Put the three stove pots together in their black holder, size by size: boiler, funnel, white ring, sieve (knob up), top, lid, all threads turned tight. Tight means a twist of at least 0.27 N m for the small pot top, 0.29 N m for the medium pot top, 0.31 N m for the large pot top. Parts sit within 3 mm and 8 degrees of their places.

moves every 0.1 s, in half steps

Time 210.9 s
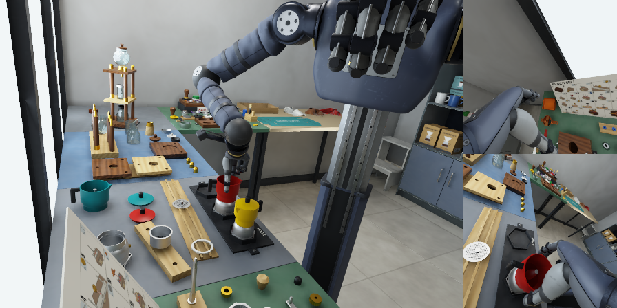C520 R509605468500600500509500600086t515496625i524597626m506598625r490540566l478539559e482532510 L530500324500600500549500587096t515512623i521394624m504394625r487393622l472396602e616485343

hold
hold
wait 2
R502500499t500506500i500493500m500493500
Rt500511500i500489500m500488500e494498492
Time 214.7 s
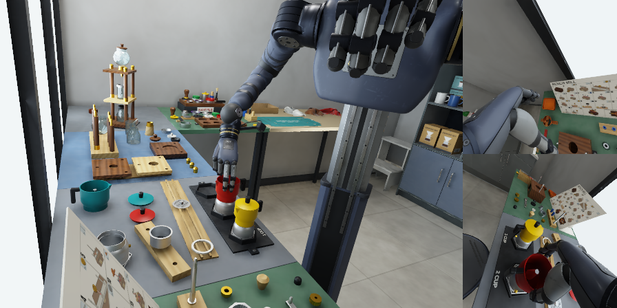C520 R509605468500600500497500400065t507507624i526586626m506587625r490543556l478542551e539519553 L530500324500600500549500587096t515512623i521394624m504394625r487393622l472396602e616486343

Rt521542491
hold
hold
hold
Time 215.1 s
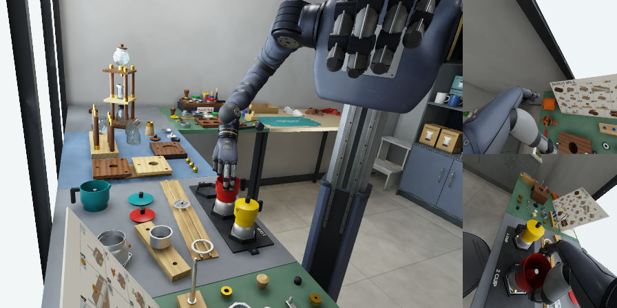C520 R509605468500600500502500400065t510506624i525587626m506587625r490543556l478542551e536518554 L530500324500600500549500587096t515512623i521394624m504394625r487393622l472396602e616486343

Rt512524498i497488499m500488498
Rt501502500i500499500m500499500
Rt500499500i500501500m500501500
R503500501500504500500t500498500i500503500m500503500
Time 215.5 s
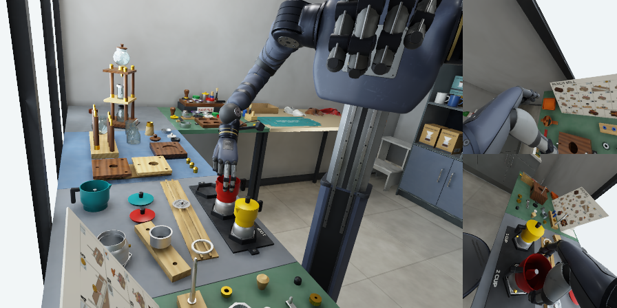C520 R509605468500600500501500400070t509504624i526588626m506589625r490543556l478542551e536518554 L530500324500600500549500587096t515512623i521394624m504394625r487393622l472396602e616486343

R501500502t501497500i500504500m500503500
Rt502494500i500507500m500507500r500499502l500499501
Rt504493500i499506500m500507500r500498504l500499504
Rt504495500m500505500r500497505l500499503
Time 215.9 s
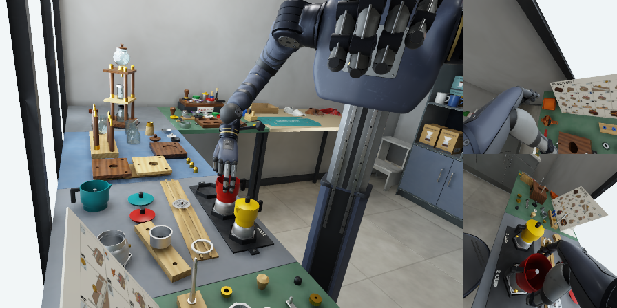C520 R510605468500600500500500400083t512497624i525595626m506596625r490542558l478541553e537518554 L530500324500600500549500587096t515512623i521394624m504394625r487393622l472396602e616486343

Rt504498500r500499506l501499505
Rt502500500i499501500l500500503
R500492500r500500504l500500503e510500501
R501476502l500500502e532502500
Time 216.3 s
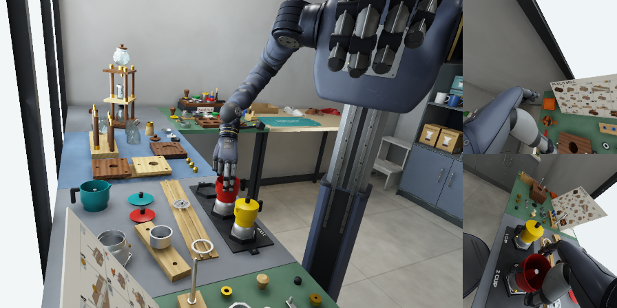C520 R509604468500600500500500400085t514497624i524597626m506597625r490541564l478540557e538518554 L530500324500600500549500587096t515512623i521394624m504394625r487393622l472396602e616485343

R503464501501500502500r500500502e545504499
R503464501r500500502e545506496
R503472501l500500501e534506497
Re515504497
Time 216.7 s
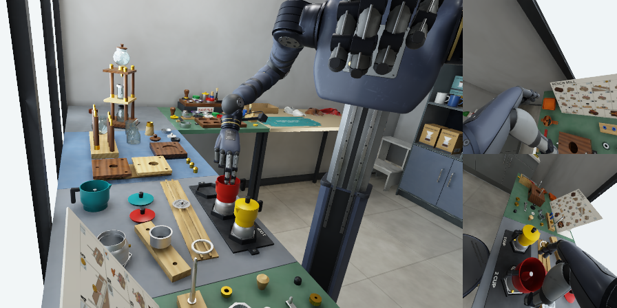C520 R510597468500600500500500400085t514497624i524597626m506597625r490540566l478540559e547519553 L530500324500600500549500587096t515512623i521394624m504394625r487393622l472396602e616486343

hold
R497500499l501499501
hold
hold
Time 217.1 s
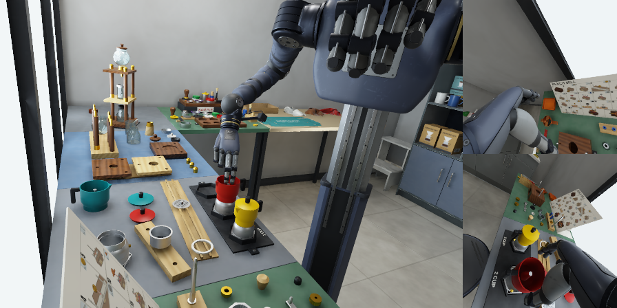C520 R510597468500600500500500400085t514497624i524597626m506597625r490540566l479539560e547519553 L530500324500600500549500587096t515512623i521394624m504394625r487393622l472396602e616486343

R482486495500502500500t501504500i500497500m500497500e503514493
R459478489499506498500t501513500i500489500m500489500e505534482
R434492481499510498500i500489500m500488500e501564466
R418514478500512500500t500512500i500489500m500488500e476570461
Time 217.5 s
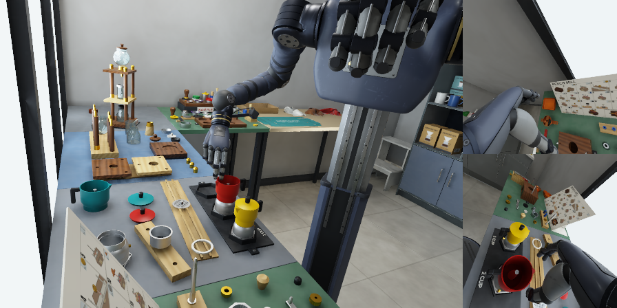C520 R499595465500600500494500400063t515508624i524586626m506586625r490540566l479539560e547527549 L530500324500600500549500587096t515512623i521394624m504394625r487393622l472396602e616486343

R412528477500512500500t500512500i500489500m500488500e452558465
R411532478500512500500t500511500i500489500m500488500e443546466
R413534479500514500500t500510500i500488500m500488500
R415534478501514502500t500509500i500488500m500489500
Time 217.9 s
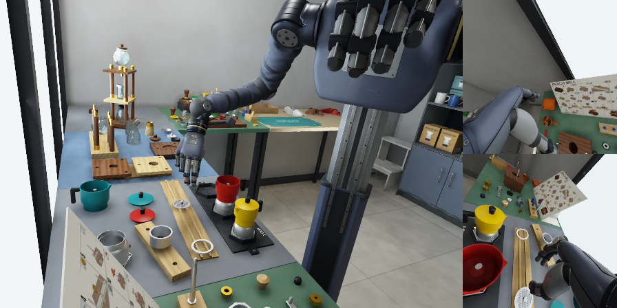C520 R480602460501600500485500401037t515521624i524573626m506572626r490540566l479539560e536538541 L530500324500600500549500587096t515512623i521394624m504394625r487393622l472396602e616485343

R415532478501512502500t500508500i500494500m500494500
R415532478501512502500t500503500i500496500m500496500
R413534479498512501500t500503500
R413534479498512501500t500504499i499496499m500496499r500500499l500500499
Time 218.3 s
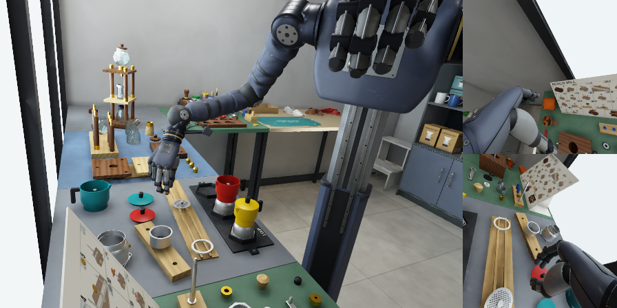C520 R463609456501600500477500403026t515526624i524567626m506567626r490540566l479539560e523545532 L530500324500600500549500587096t515512623i521394624m504394625r487393622l472396602e616486343

R421536479501512502500t500502500i500499500m500500499l501500500
R429538480501512502500m500501500l500500501
R448536487l500500501
R468532492498504501500t500499500
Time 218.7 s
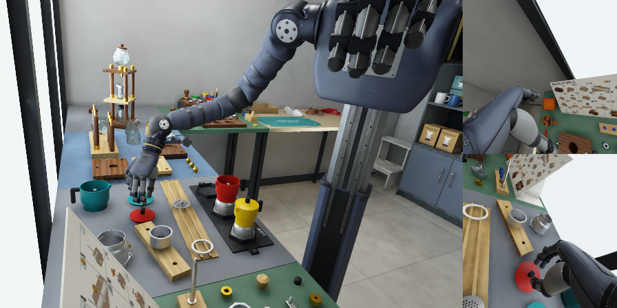C520 R447618452501600500470500405024t515528624i524566626m506567625r490540566l479539560e513549522 L530500324500600500549500587096t515512623i521394624m504394625r487393622l472396602e616485343

R486520497
R497506499501502502500
R500498500
hold
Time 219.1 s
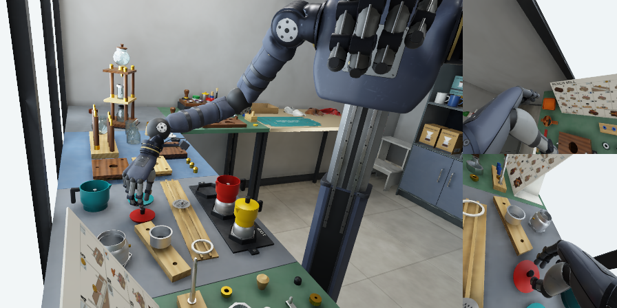C520 R446620451500600500468500405024t515527624i524566626m506567625r490540566l479539560e512550520 L530500324500600500549500587096t515512623i521394624m504394625r487393622l472396602e616485343

R500502500
R500518500
R501534497
R501536497
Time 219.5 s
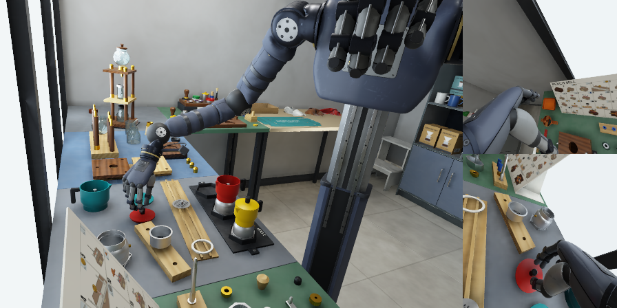C520 R446624451500600500468500405024t515527624i524566626m506567625r490540566l479539560e512551518 L530500324500600500549500587096t515512623i521394624m504394625r487393622l472396602e616485343

R502530499
R502516499
hold
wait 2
Rt500505500i500494500m500495500
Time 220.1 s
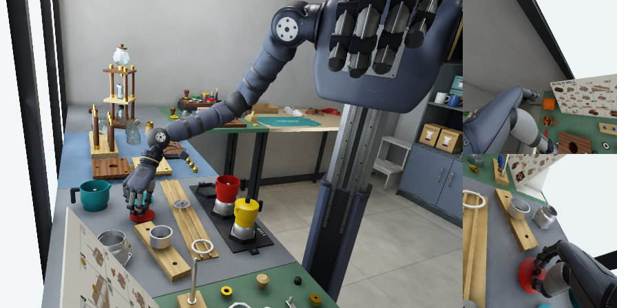C520 R446627451500600500468500405024t515527624i524566626m506567625r490540566l479539560e512552516 L530500324500600500549500587096t515512623i521394624m504394625r487393622l472396602e616485343

hold
Ri500493500m500495500
Rt500504500i500493500m500495500
Rt500504500i500493500m500495500
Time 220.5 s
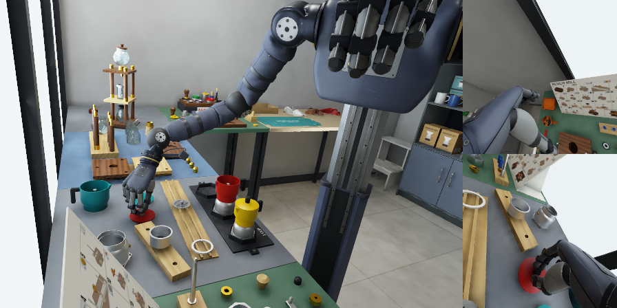C520 R446627451500600500468500405014t515532624i524560626m506562625r490540566l479539560e512552516 L530500324500600500549500587096t515512623i521394624m504394625r487393622l472396602e616485343

Rt500504500i500493499m500495500
Rt500499500i499498499m500494500
Rt500501500i499497499m500499500
Rt501509497i498495498m500497498l500500499
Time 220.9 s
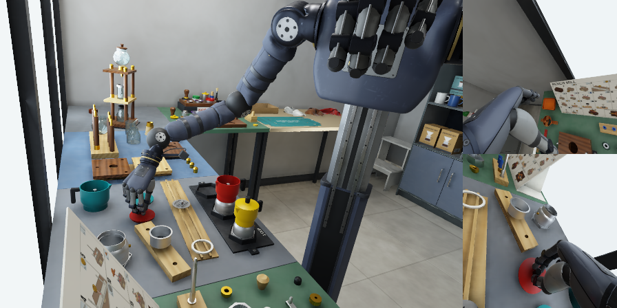C520 R446627451500600500468500405009t515532625i524555626m506556626r490540566l479539560e512552516 L530500324500600500549500587096t515512623i521394624m504394625r487393622l472396602e616485343

Rt502518494i498491497m500495496r500500497l500500497
Rl501500497
R500500500t501515495r500500497
R500482500t501514496r500500497l501501497
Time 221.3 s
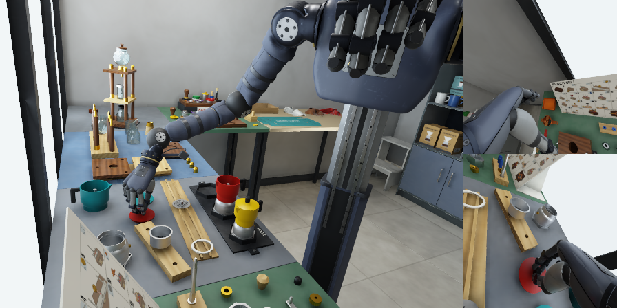C520 R446627451500600500468500405005t515535624i524554626m506556625r490540563l479539557e512552516 L530500324500600500549500587096t515512623i521394624m504394625r487393622l472396602e616485343

R501448502
R509420503r500500497e507482536
R523404506m499494497r500500497l500500498
R545406513499496498500t502515495i498491497m499493497l500500498
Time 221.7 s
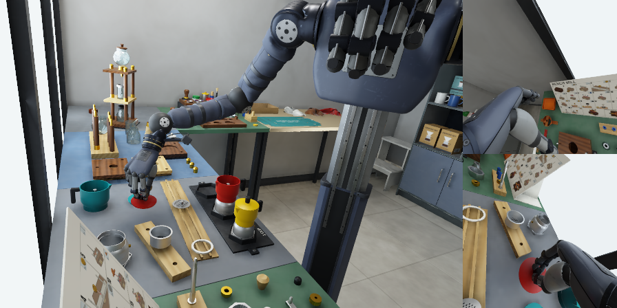C520 R447615451500600500468500405005t515535624i524554626m506557625r490540560l479540555e514548523 L530500324500600500549500587096t515512623i521394624m504394625r487393622l472396602e616486343

R568420519500492500500t502517494i498490496m499492496r500501497l500500498
R588442523500492500500t502519493i498489496m500491496l500501498
R599460525499492498500i497490496
R604470526499490498500r499501499
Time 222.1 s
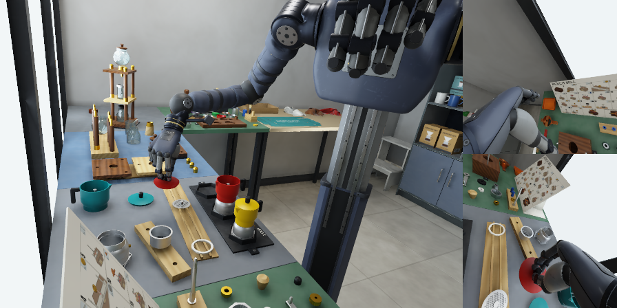C520 R466598456500600500474500403004t515536624i525553626m506557625r491541557l479541552e525542536 L530500324500600500549500587096t515512623i521394624m504394625r487393622l472396602e616486343

R607474527500490500500m500490495l500501499
R606476528502490499500e586468538
R606476528501490497500r500502499
R606478528499490498500e594460526
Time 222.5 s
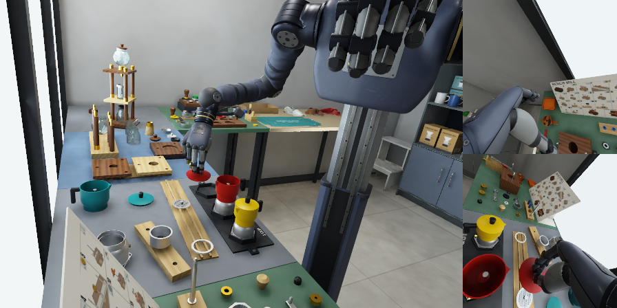C520 R489593462500600500481500402004t515535624i524553626m507557625r490542556l478542551e544534544 L530500324500600500549500587096t515512623i521394624m504394625r487393622l472396602e616486343

R604484526500490500500e599458518
R588498523500492500500
R562518516
R534524508501496497500
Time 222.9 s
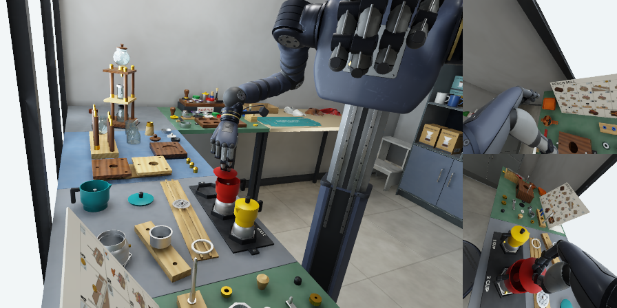C520 R508592467499600500486499401004t515535624i524553626m507557625r490543556l478542551e561526547 L531500324500600500549500587096t515512623i521394624m504394625r487393622l472396602e616486343

R512514504t502516494i498492497m499491496
R501504502t502513496i499494498m499493497
hold
hold
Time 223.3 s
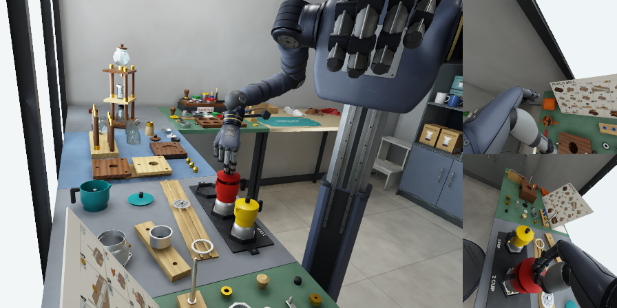C520 R509594468500600500488500401005t515535624i525553626m506557625r490543556l478542551e562525547 L530500324500600500549500587096t515512623i521394624m504394625r487393622l472396602e616486343

R502502499
R502506499
R502510499
R500510500
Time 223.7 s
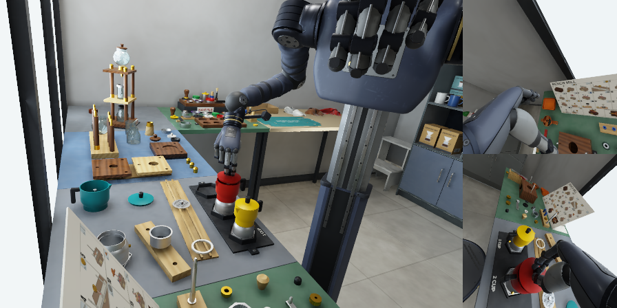C520 R510595468500600500488500401005t515535624i525553626m506557625r490543556l478542551e562526547 L530500324500600500549500587096t515512623i521394624m504394625r487393622l472396602e616486343

R500510500
R502510499
R502510499
R500510500
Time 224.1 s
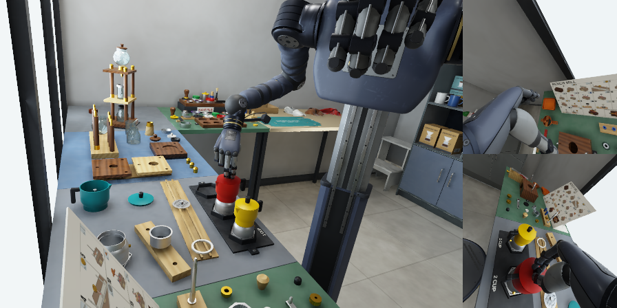C520 R510597468500600500488500401005t515535624i525553626m506557625r490543556l478542551e562527546 L530500324500600500549500587096t515512623i521394624m504394625r487393622l472396602e616486343

hold
R500498500t502514495i498493497
Rt502515495m500492496
hold
